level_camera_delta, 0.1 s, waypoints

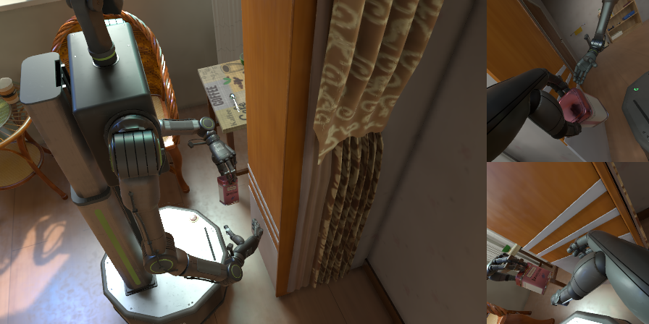R -66 1444 879, -32 23 92, 94 16 29, 104, tips 18 -5 148, 25 116 149, 5 116 149, -15 117 145, -34 118 125. L -127 1417 1115, 25 88 -41, -48 48 73, 75, tips 18 -11 148, 28 -104 149, 8 -104 149, -12 -51 67, -26 -50 60. Camera 1950, -3 76 65, 100 4 0

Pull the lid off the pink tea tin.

R492512553501491499501t500499500m500500500r500500500 L525522421500503494486t503456490i499522498m500523496r500500500l500500500
